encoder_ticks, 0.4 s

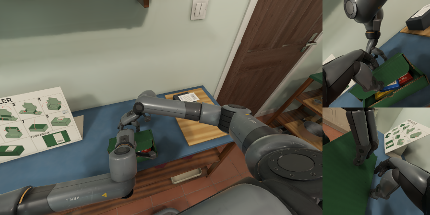R joints 45 40 -57 92 81 -55 -26, 545 -23 843, -12 3 -99, 27 96 0, 52, tips 16 12 124, 27 81 125, 6 81 124, -13 40 67. L joints 46 41 -88 126 -5 -87 97, 443 -13 902, 23 -2 -97, -97 10 -23, 47, tips 16 -14 124, 26 -77 124, 6 -77 124, -15 -77 121. Torso joints 693. Base. Camera 124 -30 1448, 64 -25 -73, -37 -93 0
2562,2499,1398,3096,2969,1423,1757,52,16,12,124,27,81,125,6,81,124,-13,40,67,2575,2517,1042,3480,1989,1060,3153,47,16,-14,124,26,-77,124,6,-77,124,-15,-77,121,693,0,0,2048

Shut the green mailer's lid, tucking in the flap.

2561,2499,1397,3096,2969,1424,1758,52,19,13,124,26,81,125,6,81,124,-13,40,67,2529,2497,952,3412,1767,1064,3239,32,17,-21,124,26,-74,124,6,-76,124,-14,-71,121,693,0,0,2048
